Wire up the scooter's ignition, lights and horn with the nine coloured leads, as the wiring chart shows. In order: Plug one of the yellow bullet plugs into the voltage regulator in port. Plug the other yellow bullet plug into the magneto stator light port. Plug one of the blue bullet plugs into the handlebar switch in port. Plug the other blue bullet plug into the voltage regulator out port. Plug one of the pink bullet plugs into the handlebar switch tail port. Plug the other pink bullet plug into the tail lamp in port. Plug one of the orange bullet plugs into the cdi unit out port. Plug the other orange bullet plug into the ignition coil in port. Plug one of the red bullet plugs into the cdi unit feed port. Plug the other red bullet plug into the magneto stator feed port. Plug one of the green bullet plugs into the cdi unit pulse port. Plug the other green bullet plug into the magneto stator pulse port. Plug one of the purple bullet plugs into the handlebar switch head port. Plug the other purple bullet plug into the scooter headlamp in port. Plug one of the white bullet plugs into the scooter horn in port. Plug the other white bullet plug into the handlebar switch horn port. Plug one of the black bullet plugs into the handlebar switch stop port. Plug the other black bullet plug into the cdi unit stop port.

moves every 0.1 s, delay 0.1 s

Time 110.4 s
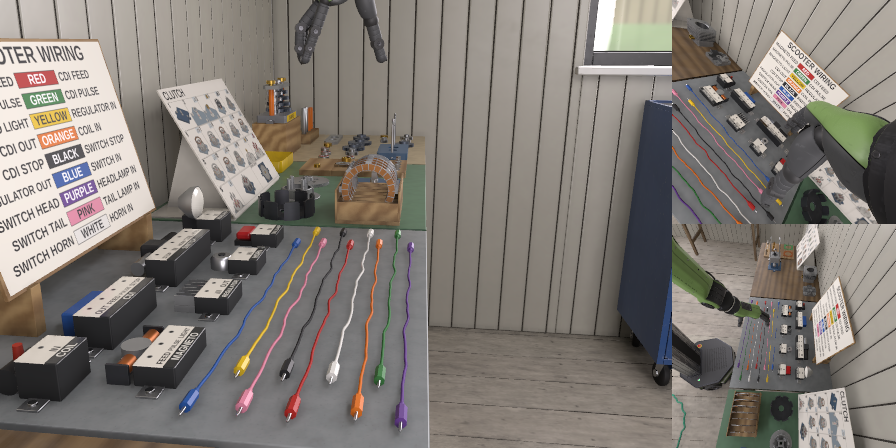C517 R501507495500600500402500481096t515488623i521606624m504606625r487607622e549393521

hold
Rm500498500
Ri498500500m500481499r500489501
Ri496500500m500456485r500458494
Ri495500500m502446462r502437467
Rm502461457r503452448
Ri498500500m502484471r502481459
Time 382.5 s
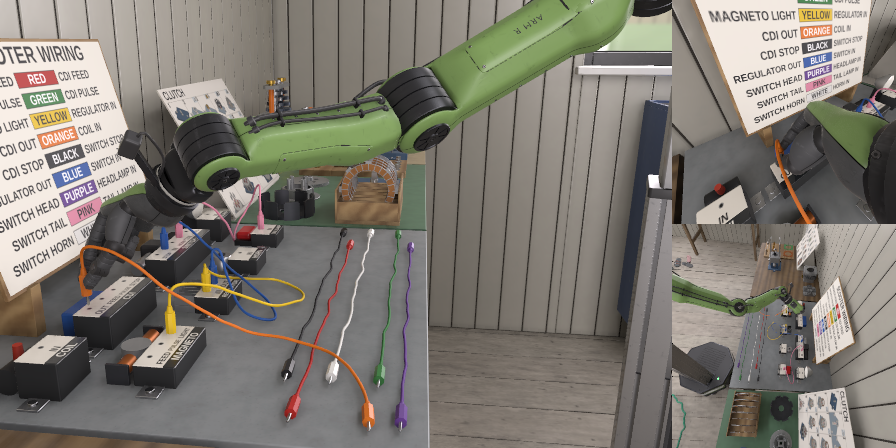C517 R425570426453582468444501583000t514537624i516560626m506544565r490542558e525524459

hold
hold
hold
hold
hold
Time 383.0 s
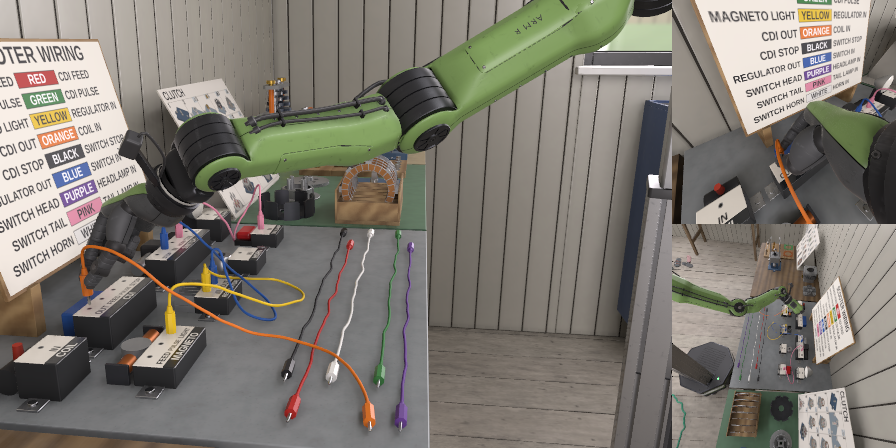C517 R425570426453582468444500583000t514537623i516559625m506544565r490542558e525524459

R500502500499498503500
R501504500499497505500
R501505501499497503500
R500504500
R500503499500499500500
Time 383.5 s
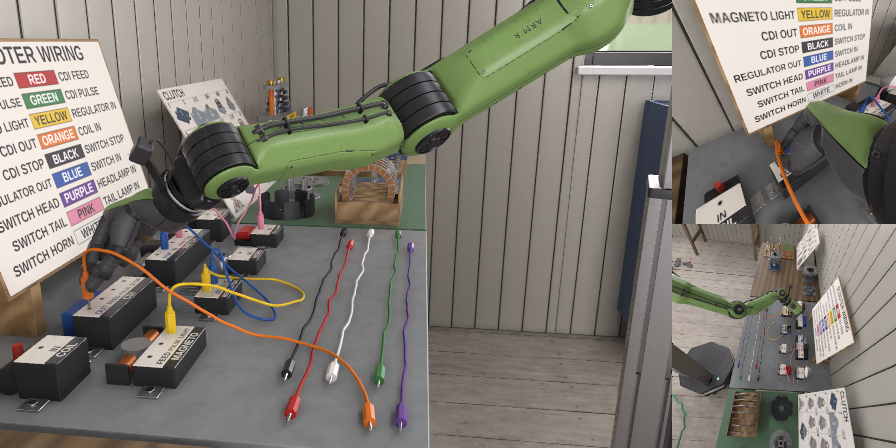C517 R425571426451580465442499581000t514537623i516559625m506544565r490542558e526526462

hold
hold
hold
R501503500t501508498i501492498
R501505500500499500500i502491497m500500499r500501499
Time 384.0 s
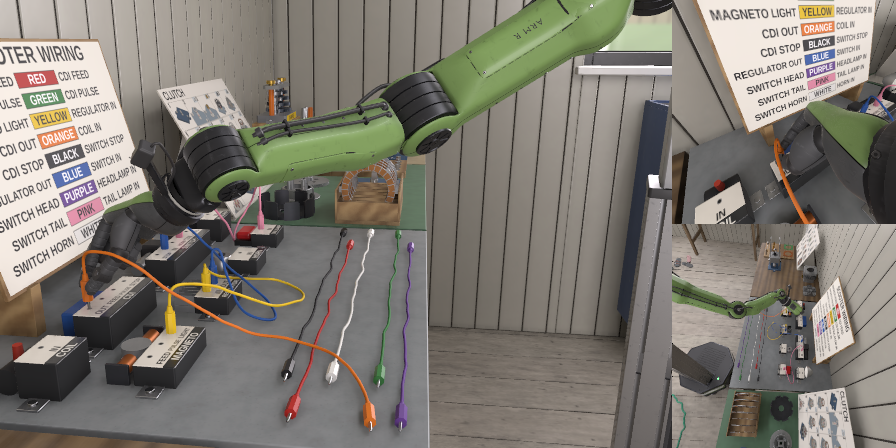C517 R425572426451580465441499581000t514537623i516559625m506544565r490542558e526526462

R501506501t501509498i502490497
R501507501500499500500t501511496i502488496m500501499r500501498
Rt501514495i502486495m500501499
R500503500t501516494i502484494
Rt501517493i502482493
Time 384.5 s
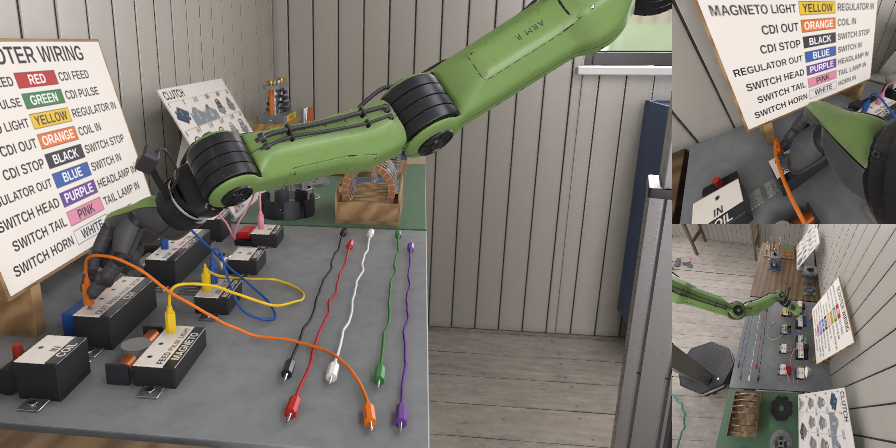C517 R425573426451579464440499580000t514538623i516559625m506545563r490543556e526526463

Rt502519492i503480492
R500501501
hold
Rt501514495i502485494
Rt500505499i500495499
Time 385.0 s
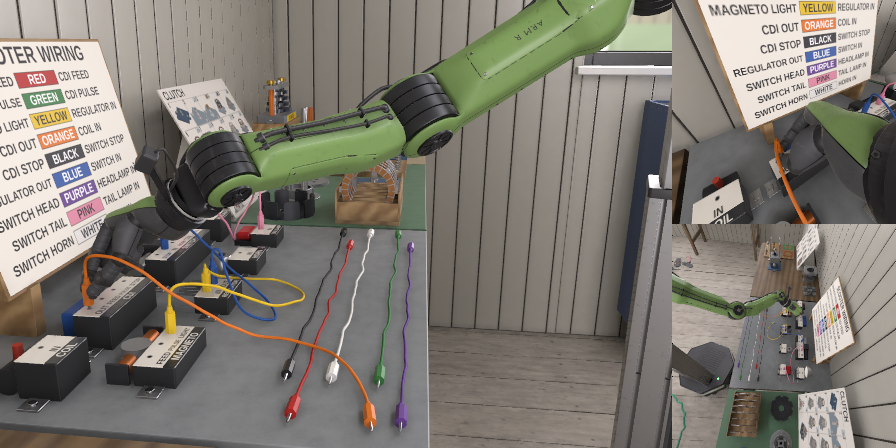C517 R425573426451580464440499580000t514538623i516559625m506545563r490543556e526526463

Rt500499500i500501500
Rt500498500i500502500
R500501500t500498500i500502500
hold
Ri500501500
